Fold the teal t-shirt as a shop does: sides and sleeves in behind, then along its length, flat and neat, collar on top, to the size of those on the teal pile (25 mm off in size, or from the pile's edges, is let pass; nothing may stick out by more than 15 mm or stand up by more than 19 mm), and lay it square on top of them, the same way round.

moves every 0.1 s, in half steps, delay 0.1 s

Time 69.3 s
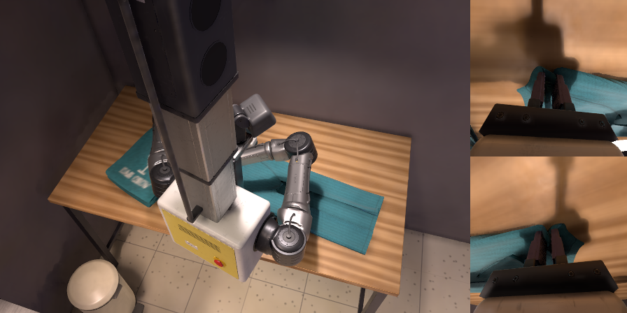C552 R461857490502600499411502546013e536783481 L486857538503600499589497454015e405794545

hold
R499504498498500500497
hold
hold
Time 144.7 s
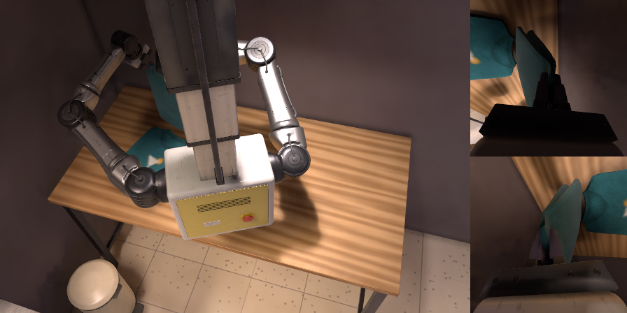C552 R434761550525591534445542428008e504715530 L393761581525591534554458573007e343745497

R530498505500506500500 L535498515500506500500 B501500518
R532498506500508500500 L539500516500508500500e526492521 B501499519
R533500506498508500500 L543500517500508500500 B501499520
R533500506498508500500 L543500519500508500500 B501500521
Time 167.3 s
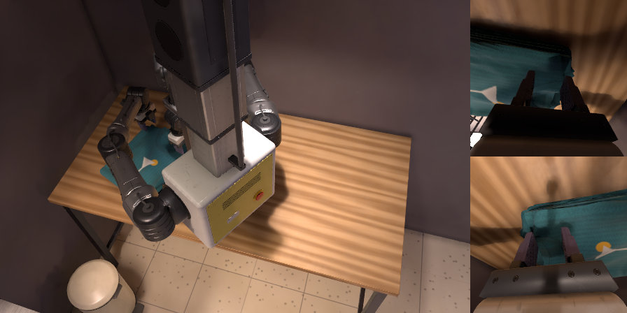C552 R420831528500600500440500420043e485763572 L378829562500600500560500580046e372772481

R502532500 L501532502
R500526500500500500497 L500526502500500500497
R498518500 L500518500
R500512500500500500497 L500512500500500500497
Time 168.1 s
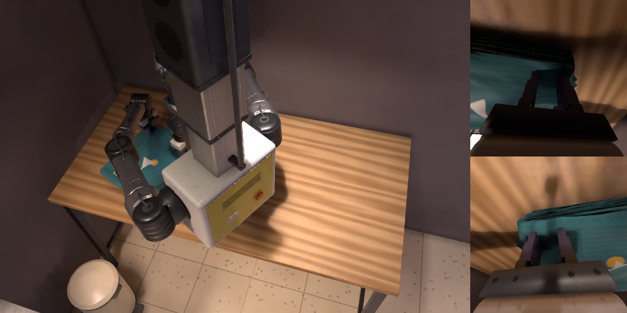C552 R421840528500600500440500420031e485768572 L378839562500600500560500580034e376777482

hold
R500498500500500500497 L500500500500500500497
hold
R500500500500500500497 L500500500500500500497
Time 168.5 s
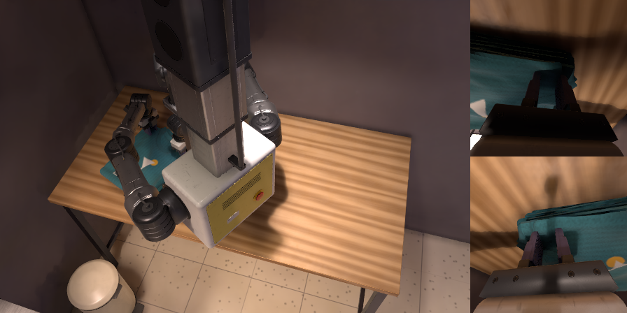C552 R421840528500600500440500420025e485768572 L378839562500600500560500580028e376777482

R500502500500500500491 L500500500500500500491
R501502502 L501500502
R503500505 L503500505
R504500507502500500500 L505500505500498500500
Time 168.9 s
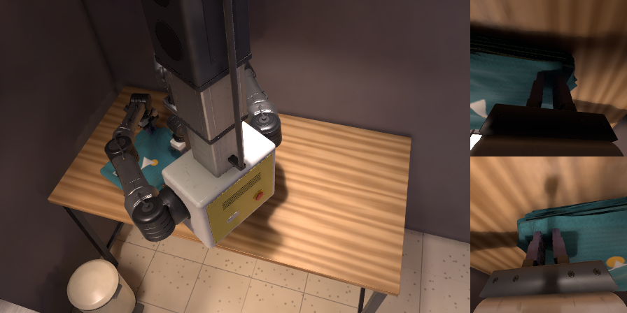C552 R421840528500600500440500420016e485768572 L378839562500600500560500580019e376777482

R504500507 L504502507
R504502507500500500503 L504502507
R504502507 L504500507
R504502507 L503500505
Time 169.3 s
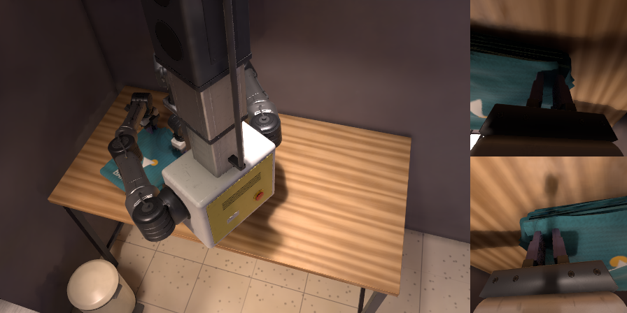C552 R421840530500600500440500420016e486768572 L379839564500600500559500580019e379777484

R503500505 L503500505
R501500502
hold
hold
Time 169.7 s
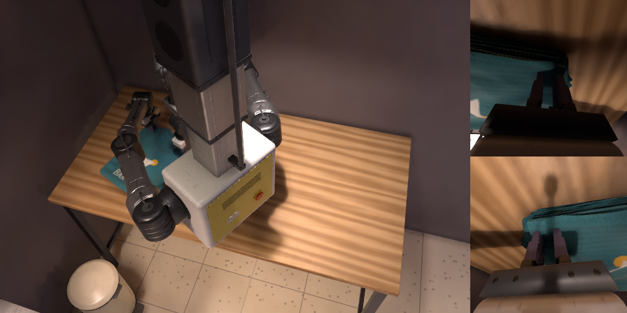C552 R422840531500600500440500420019e487768572 L380839565500600500560500580019e381777485

R500500500
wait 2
R500498500507500496500 L500502500508500494500
R500498500515500489500 L498502500517502488500
R497498497520500486500 L496502499520502484500e442510467
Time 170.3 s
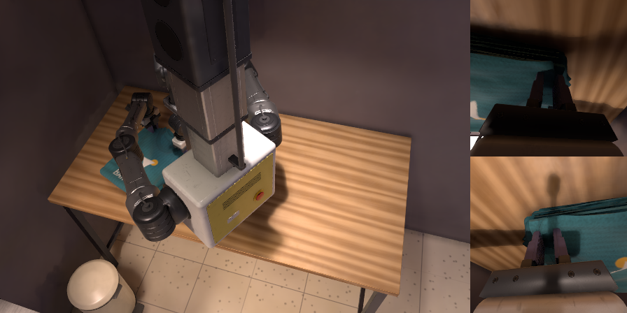C552 R423840531503600504440505420019e486768572 L380839565503600504560495580019e379778483

R498500500520500484500e451488490 L498500500520500484500
R502500500518500484500 L500500500518500486500
R500498500516500487500 L500502500516500487500
R502500500 L502502500508500492500
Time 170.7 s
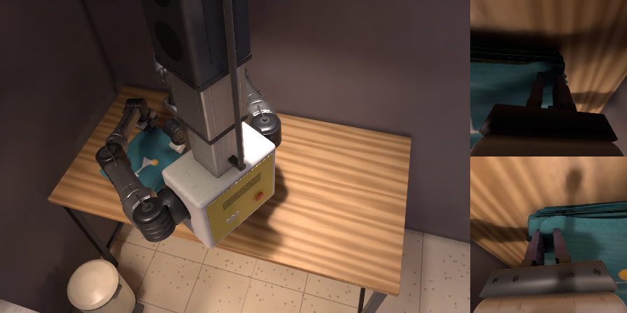C552 R422840531514597518442523422019e477766570 L380839565513597518559477578019e368780477

R503502505502500499500 L505502503503500497500
R506502508 L506502508
R506502508 L506502508
R507500506 L505500505
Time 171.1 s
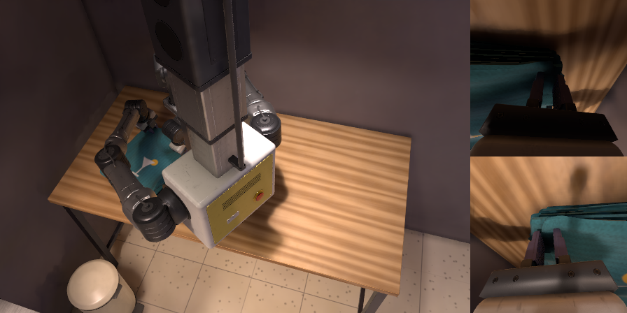C552 R423840532515597520442525423019e475765570 L380840566516597521558474577019e367782475

R505500505 L505500505
L503500505
hold
hold
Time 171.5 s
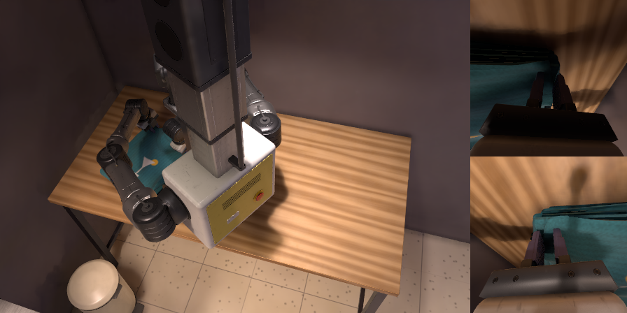C552 R424840533515597520442525423019e476765570 L381840567516597521558474577019e368782476

hold
R502502500502500499500
R500504500505500497500 L500504498502498499500
R500506500505500495500 L500504498505498497500
R500506500 L500504500505500497500
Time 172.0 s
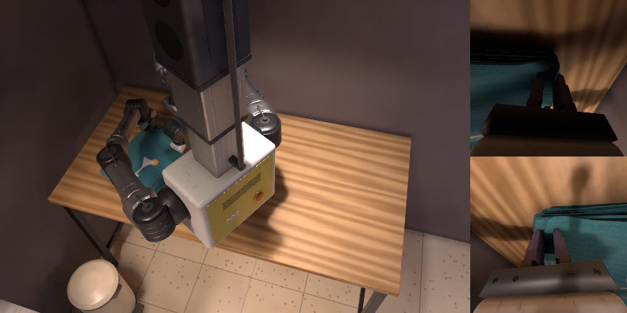C552 R424840533516596522442527423019e476765570 L381840567516596522557473577019e368782476

R501504502 L501504502
R505504505 L503504503
R505504505 L505502503
R507504506502500499500 L505502505
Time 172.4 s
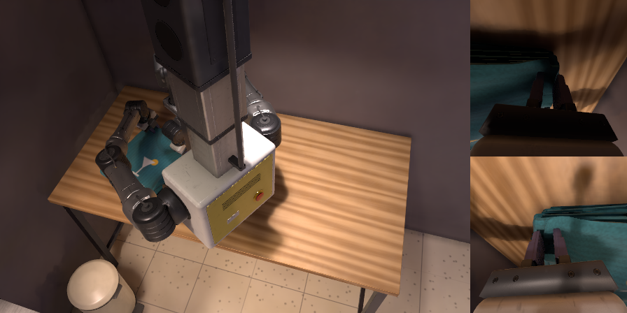C552 R424840533517596523443529423019e475765570 L381840567517596524557471577019e367783475

R506504508 L505500505
R506504508 L507500506
hold
hold
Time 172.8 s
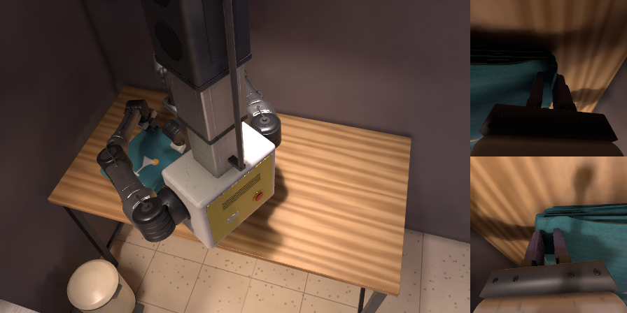C552 R424840534517596524443529423020e476765570 L382840568517596524557471577019e369783476

L500502500
hold
hold
R502504500 L499500498
R500502498 L497500495499502498500
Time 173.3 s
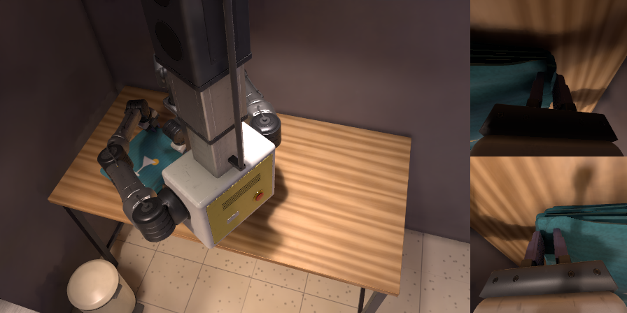C552 R424840534517596524443529423020e476765570 L382840568517596524557471577019e369783477

R499500498500500500500 L497496495
R499494498 L499492498498500501500
R499486498496500501500 L499482498495500503500
R498478500493500504500 L500476498495500505500
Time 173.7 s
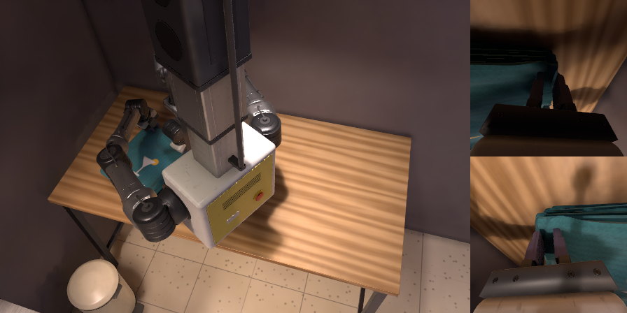C552 R424839533517596523443529423019e475765570 L382839567517596522558472577019e368782476

R499474504492500506500e517478506 L505474497494500507500
R498474508492500506500e521480507 L512476495492500506500
R495476513492500506500e525484508 L514478493490500506500
R494478515492500506500e523490506 L516480492490500506500
